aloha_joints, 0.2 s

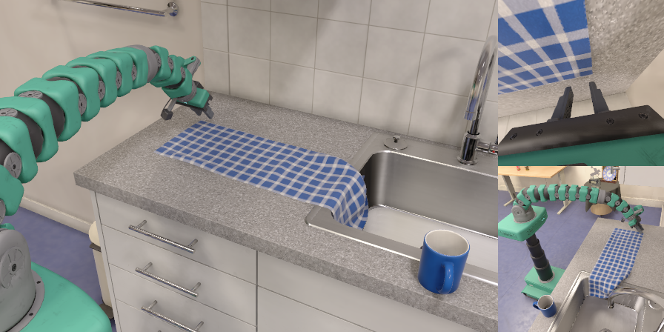R joints -20 30 3 3 -16 13 26, 920 203 41, 64 -2 -77, 3 100 0, 31. Torso joints 437. Camera -257 -625 713, 74 43 -51, 49 -87 -1
[-0.352, 0.518, 0.046, 0.057, -0.286, 0.235, 0.448, 0.28, 0.437]

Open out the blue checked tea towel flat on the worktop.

[-0.344, 0.519, 0.044, 0.060, -0.273, 0.232, 0.442, 0.29, 0.437]
